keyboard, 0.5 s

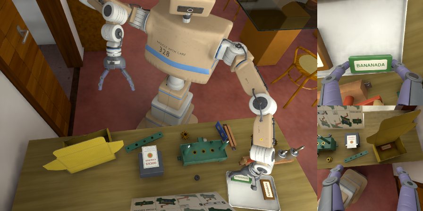R -158 686 561, 1 88 -47, -100 0 -2, 126, tips 0 -74 146, 0 74 147. L 486 1027 257, 0 100 0, -99 0 15, 97, tips 0 58 146, 0 -55 147. Base. Camera 1047, 4 82 56, 100 -5 0

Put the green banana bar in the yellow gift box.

L> a12 r68 s1 k2 q2 j1 x15
